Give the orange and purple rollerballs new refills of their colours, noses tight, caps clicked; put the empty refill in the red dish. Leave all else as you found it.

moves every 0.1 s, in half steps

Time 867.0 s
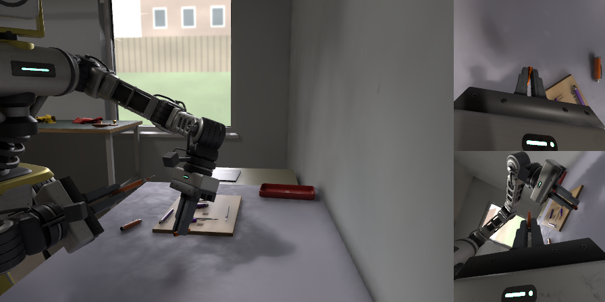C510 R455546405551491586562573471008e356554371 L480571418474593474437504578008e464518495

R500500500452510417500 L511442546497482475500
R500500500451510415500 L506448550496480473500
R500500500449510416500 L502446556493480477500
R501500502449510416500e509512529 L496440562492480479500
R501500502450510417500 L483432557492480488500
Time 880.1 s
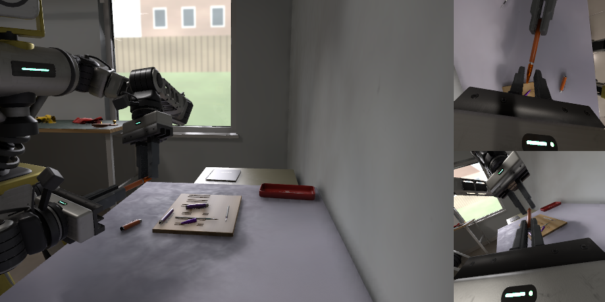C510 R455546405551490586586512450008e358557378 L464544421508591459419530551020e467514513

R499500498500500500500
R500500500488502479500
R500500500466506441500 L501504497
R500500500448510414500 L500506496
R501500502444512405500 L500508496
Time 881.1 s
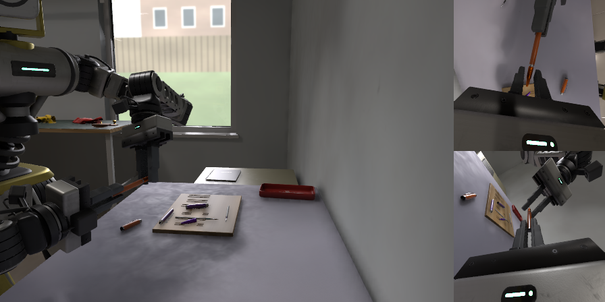C510 R455546405551490586505401485008e361560387 L464546420508591460419530551020e466515512

R500500500479504464500
hold
hold
L501500502500500500480
hold
hold
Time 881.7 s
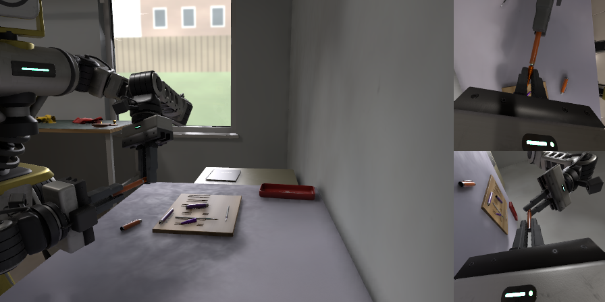C510 R455546405551490586497401491008e362560388 L464546420508591460419530551008e466515512

hold
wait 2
R500500500522496538500 L497498499502502499500
R500500500546492578500 L497496499
R500502500554490592500e492498484
R501502502555490593500
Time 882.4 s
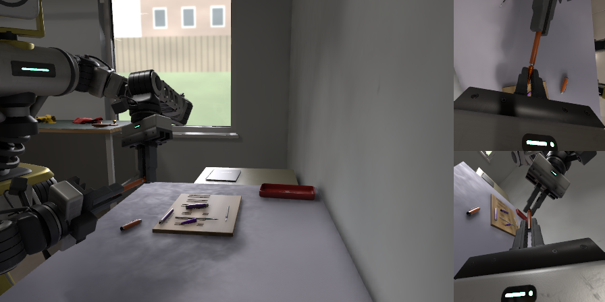C510 R454545405551490586540415466008e360559385 L464546420509592461419530551008e467514511

R501502502553490594500
R500500500553490594500 L496498497
R500502500555490593500
R503502501555488593500e495492480
R503502501553488594500
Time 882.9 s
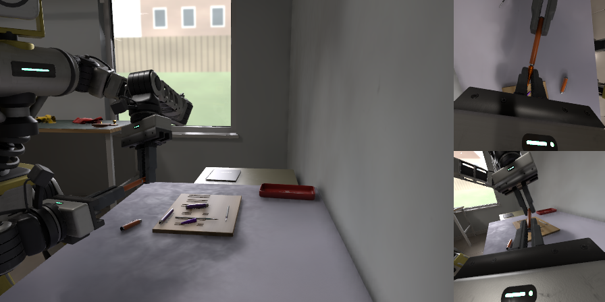C510 R454545405551489586586500449008e358558379 L464546420509592461420530551008e467514511

R501502502553490594500
R501502502553490594500
R501502502553490594500
R501500502552490593500
R501500502552490593500e496488473
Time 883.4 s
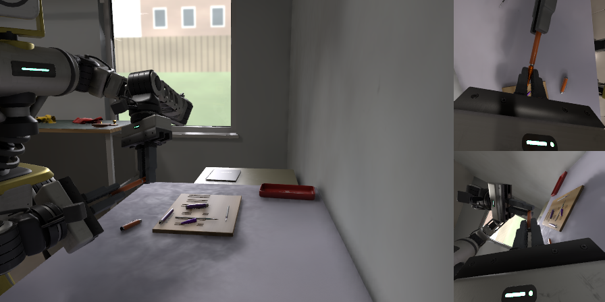C510 R454546405551490585550584480008e355554371 L464546420508592461420529552008e467514511

R501500502555488593500
R501500502555488593500
R501500502553490594500
R501500502553490594500
R501500502555488593500
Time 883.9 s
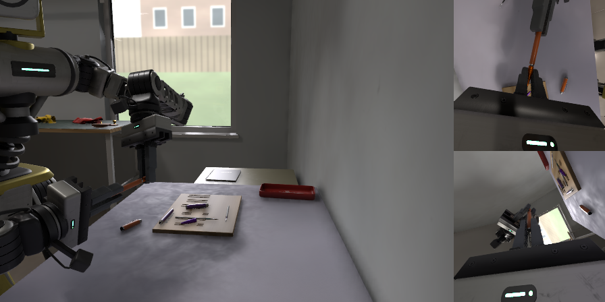C510 R454545405551490585467589531008e354549362 L464546420508592461420529552008e467514511

R503500501555488593500 L499498498
R501500502552488593500
R501500502552490593500e503476470
R501502502553490594500
R501502502555488593500 L500498500
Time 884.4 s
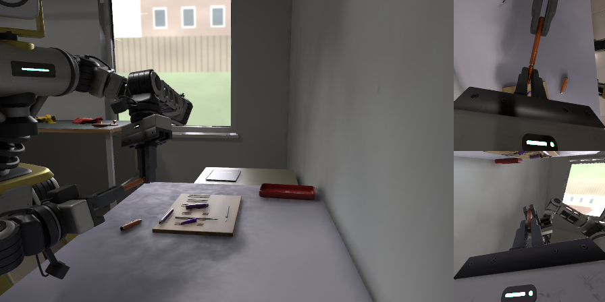C510 R454545405551490585415510552008e355543353 L464546420508592461420530552008e467514511

R503500501555488593500 L500498500
R501500502552488593500
R500500500552488593500 L501498502
R500502500553490594500
R500502500553490594500
